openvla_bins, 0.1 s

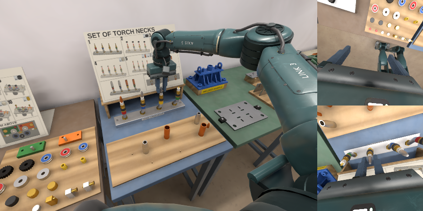R 11 -73 626, 0 76 65, -92 25 -29, 20. L -448 168 183, 0 76 65, 91 -27 31, 110. Base. Head -24 41. Camera 1314, 0 -76 -65

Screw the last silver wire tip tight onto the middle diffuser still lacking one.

128 128 128 128 94 98 46 128 128 128 128 128 128 255 128 128 128 128 128
